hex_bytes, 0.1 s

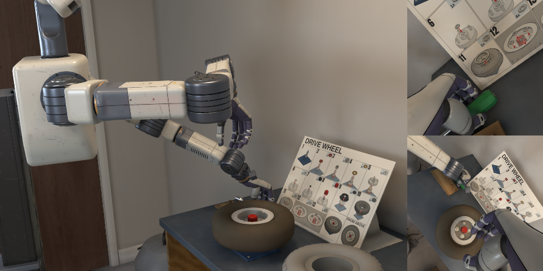R 47 370 1421, -23 94 -25, 65 34 68, 39, tips 15 19 125, 21 74 126, 4 74 126, -12 74 122, -28 76 109. L 172 704 1722, 0 100 0, -89 0 -46, 23, tips 18 -29 124, 22 -68 125, 4 -67 125, -12 -65 122, -28 -64 109. Base. Camera 1562, -1 24 97, 100 6 0

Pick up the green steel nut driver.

8008008008008008009658008008008008008008008008008008008008008008008008027F8800800800EB87F182881A7F97E780D7FE7F480E800800800800800800800800800
